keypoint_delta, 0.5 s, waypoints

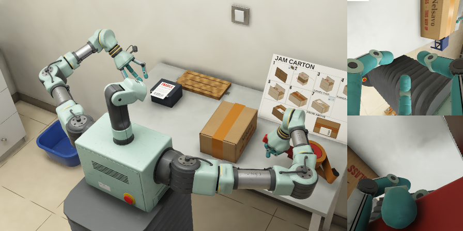R 286 1308 1225, -32 94 13, -6 12 -99, 29, tips 0 0 136, -25 -14 88, 31 -21 68. L -228 1140 1570, 59 74 -32, 79 -61 5, 39, tips 0 28 147, 24 -14 146, -24 -14 147. Base. Camera 1380, -5 65 75, 100 7 0

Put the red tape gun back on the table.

R498518501504504484505500514t500500500i536533433m447524452 L468576583529452499578463590t500500500i501500500m499500500 B500500500
